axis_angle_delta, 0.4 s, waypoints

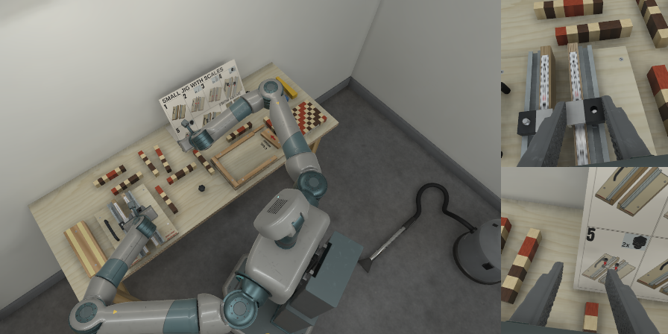R 687 -268 133, 61 -21 -77, -34 -94 -1, 56. L 671 117 70, 59 -25 -77, -33 -94 6, 46. Base. Camera 10 328 1472, 23 -42 -88, -85 -52 2

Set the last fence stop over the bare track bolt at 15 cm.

right position: 0.0 0.0 0.0; rotation: -0.46 -0.83 -0.31 0.1
left position: 0.0 0.0 -0.7; rotation: -0.92 0.39 -0.08 1.5; gripper: 3.6
base: 0.0 0.0 0.0
